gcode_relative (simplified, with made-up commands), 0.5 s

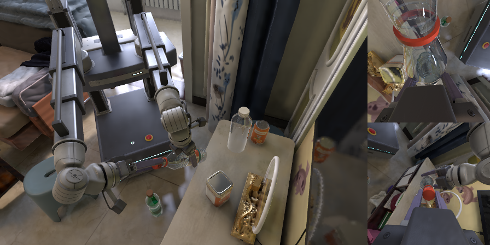R 666 19 256, -27 79 -55, 28 61 74, 31. L 624 143 153, -6 17 -98, -95 -32 0, 54. Camera 1020 2 809, -64 21 -74, 36 93 -4

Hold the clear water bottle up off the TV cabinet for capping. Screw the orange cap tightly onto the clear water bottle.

T1 G91 G1 X-2.8 Y8.9 Z-7.0 A-1.9 B-1.0 C0.1 S25.3
T2 G91 G1 X0.0 Y0.0 Z0.0 A0.0 B0.0 C0.0 S48.4
